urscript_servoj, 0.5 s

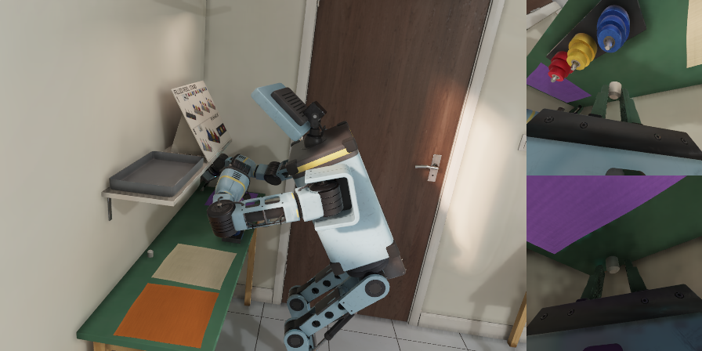R joints 76 36 -17 52 33 -63 8, 696 -546 24, 52 -16 -84, 30 96 0, 37. L joints 101 12 -77 109 55 -84 47, 468 -81 149, 33 -35 -87, 71 70 -1, 21. Torso joints 370. Base. Camera 162 1384 804, 10 -94 -33, -99 -13 9
servoj([1.3196, 0.6288, -0.2943, 0.9088, 0.5752, -1.1044, 0.1365]) # right
rq_move(170) # right
servoj([1.7680, 0.2104, -1.3407, 1.9109, 0.9542, -1.4662, 0.8149]) # left
rq_move(207) # left
set_torso([0.370])
set_base([0.000, 0.000, 0.0000])

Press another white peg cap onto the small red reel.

servoj([1.3188, 0.6277, -0.2949, 0.9088, 0.5734, -1.1030, 0.1382]) # right
rq_move(169) # right
servoj([1.7805, 0.0524, -1.3656, 1.8865, 0.9678, -1.4682, 0.7898]) # left
rq_move(252) # left
